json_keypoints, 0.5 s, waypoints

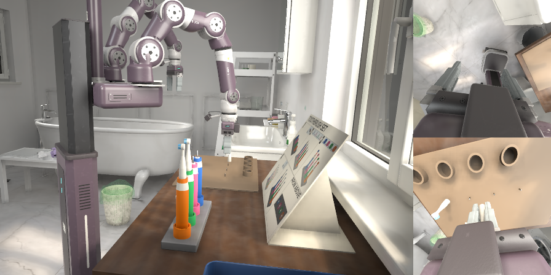R 394 -240 86, 0 0 -100, -67 -74 0, 15. L 424 283 318, 0 0 -100, 0 -100 0, 94. Base. Camera -372 -1203 370, 56 81 -19, 83 -56 3
{"right": {"points": [394.0, -240.3, 205.8, 405.7, -227.5, 85.8, 382.0, -253.4, 85.9]}, "left": {"points": [424.5, 283.1, 437.7, 424.1, 225.9, 317.8, 424.1, 339.9, 317.6]}, "base": [0.0, 0.0, 0.000]}

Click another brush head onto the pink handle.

{"right": {"points": [262.7, -358.6, 277.3, 268.1, -350.9, 157.3, 254.7, -365.6, 157.4]}, "left": {"points": [424.1, 282.0, 438.1, 424.0, 224.9, 318.1, 424.0, 338.9, 318.1]}}
